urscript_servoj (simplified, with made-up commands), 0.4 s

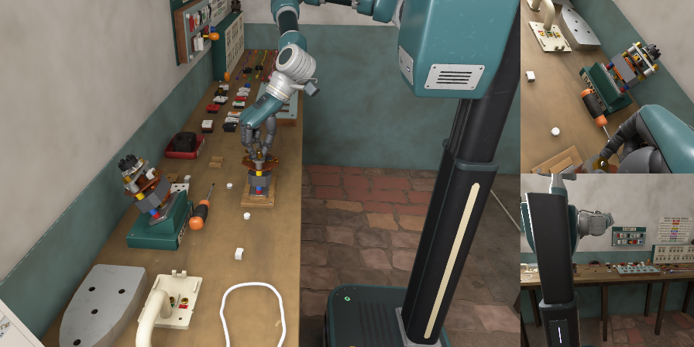R joints 99 20 -119 122 -138 57 -89, 432 84 936, -1 0 -100, 85 52 -1, 3, tips 15 34 124, 16 60 125, 6 44 72, -10 40 64, -21 39 58. Torso joints 734. Base. Camera 347 924 1375, 8 -86 -51, -100 -10 0
servoj([1.7314, 0.3518, -2.0760, 2.1212, -2.4069, 0.9880, -1.5579])
rq_move(246)
set_thumb([0.015, 0.034, 0.124])
set_index([0.016, 0.060, 0.125])
set_middle([0.006, 0.044, 0.072])
set_ring([-0.010, 0.040, 0.064])
set_little([-0.021, 0.039, 0.058])
set_torso([0.734])
set_base([0.000, 0.000, 0.0000])

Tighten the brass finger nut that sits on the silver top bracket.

servoj([1.5908, 0.1248, -1.9135, 1.9856, -2.1884, 1.6634, -0.8495])
rq_move(255)
set_thumb([0.016, 0.047, 0.120])
set_index([0.018, 0.046, 0.121])
set_middle([0.006, 0.044, 0.068])
set_ring([-0.010, 0.040, 0.060])
set_little([-0.021, 0.039, 0.054])
set_torso([0.736])
set_base([0.000, 0.000, -0.0001])
